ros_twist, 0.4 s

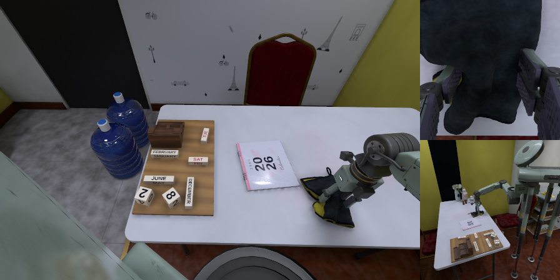R 654 -139 749, 0 0 -100, 53 -85 0, 60. Base. Head 33 49. Camera 221 43 1325, 55 36 -75, 55 -84 0

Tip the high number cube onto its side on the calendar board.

twist: {linear: {x: 0.000, y: 0.000, z: 0.150}, angular: {x: 0.00, y: 0.00, z: 0.00}}
gripper: {position: 0.060}
cmd_vel: {linear: {x: 0.000, y: 0.000}, angular: {z: 0.000}}
head: {pan: 0.00, tilt: 0.00}
